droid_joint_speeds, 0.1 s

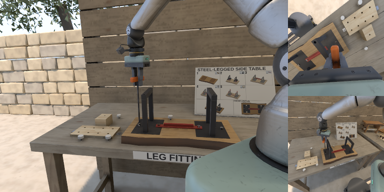R joints 5 39 12 82 -9 60 -103, 637 29 234, 1 0 -100, 93 37 1, 19. Torso joints 582. Camera -85 379 355, 86 -45 -22, -47 -88 -4

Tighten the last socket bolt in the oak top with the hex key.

[0.00, 0.00, 0.00, 0.00, 0.00, 0.00, 0.00, 1.00, 0.000]
